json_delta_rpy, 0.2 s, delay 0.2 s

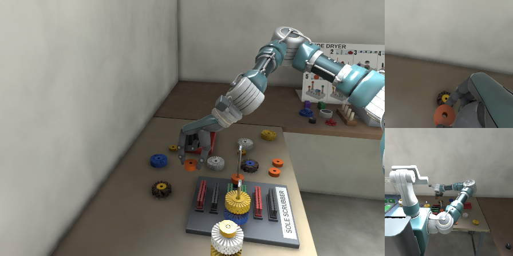R 586 -19 136, 14 34 -93, 94 -34 1, 19, tips 15 20 125, 15 63 126, 6 45 66, -10 41 59, -22 41 53. Base. Camera 501 574 538, 12 -88 -45, -99 -14 1

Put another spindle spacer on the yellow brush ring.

{"arm": {"position": {"x": -25.6, "y": 14.5, "z": 12.0}, "rotation": {"roll": 0.2, "pitch": -0.3, "yaw": 8.0}, "grip": 0.04, "thumb": {"thumb_x": 0.0, "thumb_y": -1.0, "thumb_z": 0.0}}}
